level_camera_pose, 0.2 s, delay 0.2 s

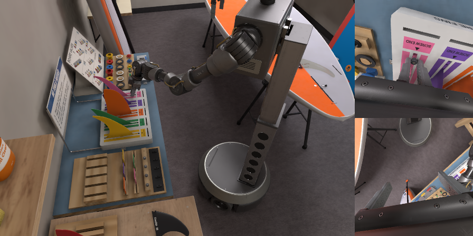R 199 598 1318, 0 100 0, -46 0 -89, 110. L -292 1060 1210, -35 94 -6, 17 0 -99, 16. Base. Camera 1105, -1 73 68, 100 1 0
R550649579500600500454500411110 L427765553465594494517500401016 B500500500

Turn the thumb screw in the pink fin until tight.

L426765554465594494517500401015
